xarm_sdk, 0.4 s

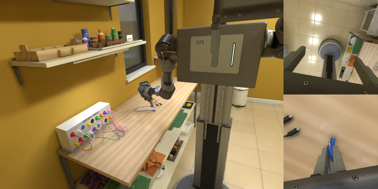R -224 -543 57, -15 21 -97, 79 62 1, 11. L 574 128 642, 0 0 -100, 0 -100 0, 110. Base. Camera 942 118 717, -78 -51 -38, -52 85 -8
right.set_servo_cartesian([-224.1, -542.9, 57.5, 179.6, -15.0, 128.2])
right.set_gripper_position(87)
left.set_servo_cartesian([573.6, 127.6, 642.1, -180.0, 0.0, 0.0])
left.set_gripper_position(850)
base.move(0.0, 0.0, 0.0)

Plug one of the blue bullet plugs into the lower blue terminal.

right.set_servo_cartesian([-184.7, -554.9, 59.0, 179.9, -4.2, 162.0])
right.set_gripper_position(0)
left.set_servo_cartesian([573.9, 127.9, 641.9, -180.0, 0.0, 0.0])
